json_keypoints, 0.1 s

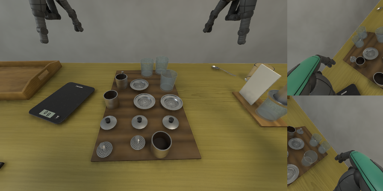R 599 -229 430, 1 0 -100, 94 34 1, 96, tips 15 -12 123, 23 106 124, 6 106 125, -10 40 66, -21 39 60. L 600 233 432, 0 -1 -100, -94 34 -1, 96, tips 15 12 123, 24 -105 124, 6 -106 125, -10 -40 67, -21 -39 60. Base. Head 0 24. Camera 241 1 522, 72 0 -69, 0 -100 0
{"right": {"points": [598.0, -228.3, 550.3, 544.4, -248.6, 429.9, 653.4, -209.0, 430.6], "thumb": [15.0, -12.3, 123.0], "index": [23.2, 105.6, 124.3], "middle": [5.9, 106.3, 125.3], "ring": [-10.1, 39.9, 66.3], "little": [-21.2, 39.0, 60.1]}, "left": {"points": [598.9, 233.6, 552.5, 544.9, 252.6, 432.1, 654.1, 213.3, 432.8], "thumb": [15.1, 12.3, 123.0], "index": [23.9, -105.4, 124.4], "middle": [6.1, -106.2, 125.3], "ring": [-9.9, -39.9, 66.5], "little": [-21.2, -38.9, 59.8]}, "base": [0.0, 0.0, 0.000], "head": [0.001, 0.417]}

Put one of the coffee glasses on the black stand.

{"right": {"points": [598.1, -229.0, 550.3, 544.5, -249.2, 430.0, 653.5, -209.6, 430.7], "thumb": [14.9, -12.0, 123.1], "middle": [5.5, 106.3, 125.3], "ring": [-10.3, 40.0, 66.7], "little": [-21.3, 39.1, 60.1]}, "left": {"points": [598.7, 233.1, 552.6, 544.8, 252.2, 432.2, 653.9, 212.9, 433.0], "thumb": [15.0, 12.0, 123.1], "index": [23.5, -105.5, 124.3], "ring": [-9.9, -40.0, 66.2], "little": [-21.2, -39.0, 59.8]}, "base": [20.1, -0.6, 0.000]}
